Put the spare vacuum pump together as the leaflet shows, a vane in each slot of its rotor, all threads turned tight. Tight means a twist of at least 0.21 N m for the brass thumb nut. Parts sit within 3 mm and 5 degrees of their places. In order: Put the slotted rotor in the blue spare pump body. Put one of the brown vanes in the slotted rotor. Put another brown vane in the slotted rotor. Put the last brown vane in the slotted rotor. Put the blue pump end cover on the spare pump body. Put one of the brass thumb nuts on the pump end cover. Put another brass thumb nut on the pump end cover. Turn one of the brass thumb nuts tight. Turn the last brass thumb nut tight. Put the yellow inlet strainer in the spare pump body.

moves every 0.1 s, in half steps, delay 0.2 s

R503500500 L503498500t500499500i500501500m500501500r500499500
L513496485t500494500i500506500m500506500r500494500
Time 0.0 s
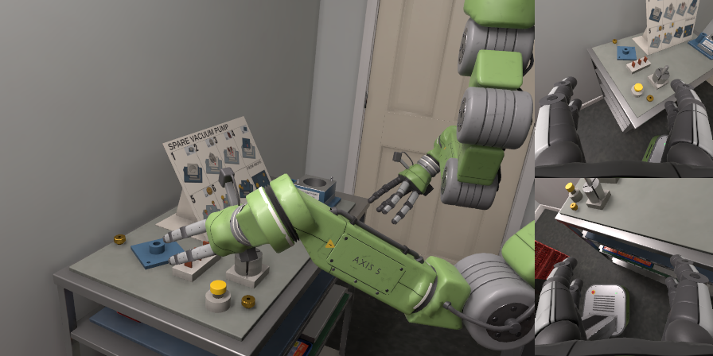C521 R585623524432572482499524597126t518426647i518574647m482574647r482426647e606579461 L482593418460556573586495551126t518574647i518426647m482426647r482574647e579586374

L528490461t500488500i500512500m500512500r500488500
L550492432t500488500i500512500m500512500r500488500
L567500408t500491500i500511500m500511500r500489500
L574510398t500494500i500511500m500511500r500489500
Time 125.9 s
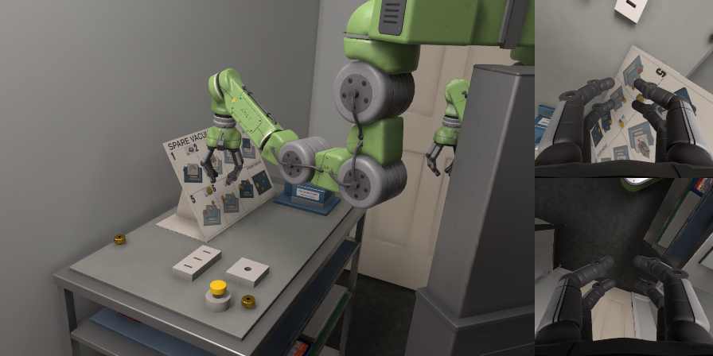C521 R649617592500600500400500504026t519479647i518521646m482521647r482479646e646575518 L469612536496600507400496495026t518521647i518479646m482480647r482521646e523577482

L401492435500444497500
L396494442498442496500
L394496452498438496500
Re499502502 L389498469498436496500e417446511
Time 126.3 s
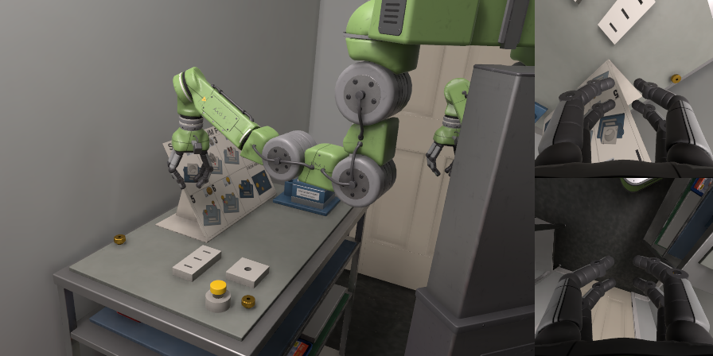C521 R649617592500600500400500504026t519479647i518521646m482521647r482479646e646575518 L449610522496600506410499456026t518521647i518479646m482480647r482521646e511572480

L387502482496434495500e407444519
L390506499497434498500e405446525
L398512514496436499500
L417516521497444500500
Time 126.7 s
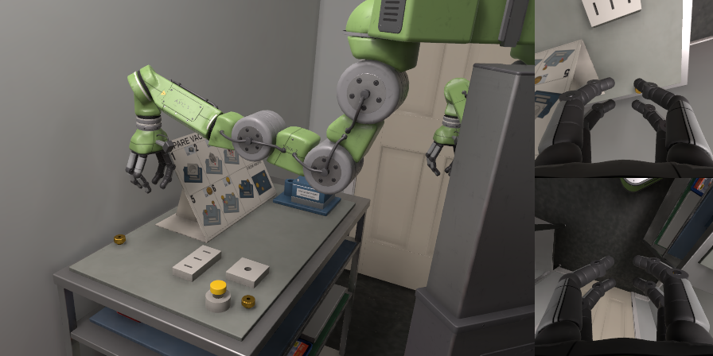C521 R649617592500600500400500504026t519479647i518521646m482521647r482479646e646576518 L425611515500600502440502420026t518521647i518479646m482480647r482521646e492561483

L439522522499452502500
L459518519500470503500
L471504516
Re500498503 L487498511e486494512
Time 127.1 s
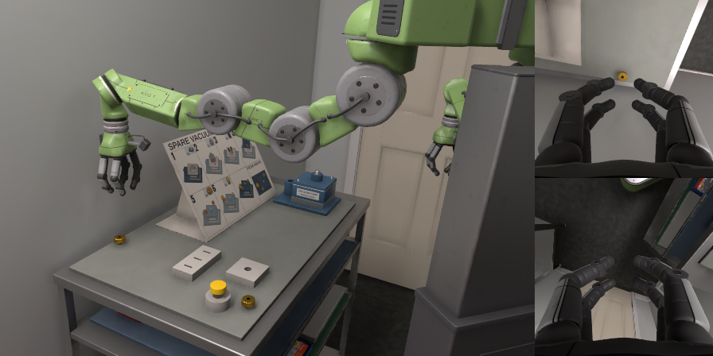C521 R648617592500600500400500504026t519479647i518521646m482521647r482479646e646575518 L409615519502600500474500403026t518521647i518479646m482480647r482521646e478549488

hold
hold
L503496500
L504498498499500502500
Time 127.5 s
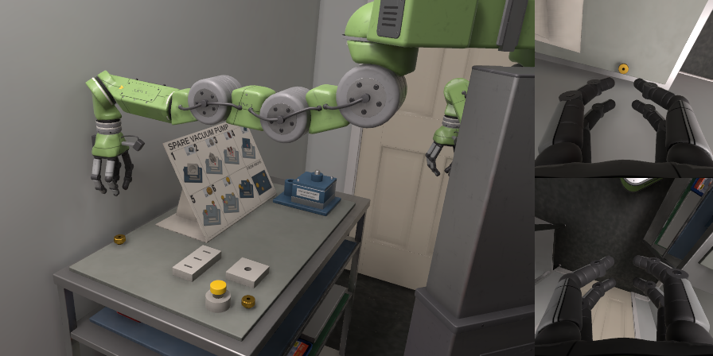C521 R649617592500600500400500504026t519479647i518521646m482521647r482479646e646575518 L406616521501600500476500403026t518521647i518479646m482480647r482521646e476548489

hold
R501502498 L504500498
R503512500 L503508500
R504526498e499522502 L503522500e499524502
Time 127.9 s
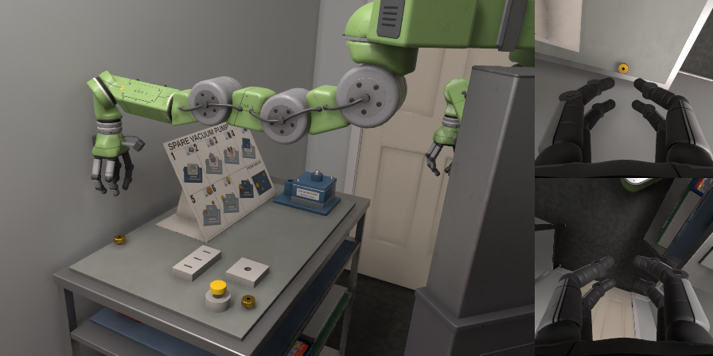C521 R649617592500600500400500504026t519479647i518521646m482521647r482479646e646575518 L406616521500600500476500403026t518521647i518479646m482480647r482521646e476549490

R504540498e499538502 L506538499e499542502
R501554498e499550502 L507554498e500552500
R501554498e499552502 L503550500e499548502
R501550498e499550502 L504548498e499548502
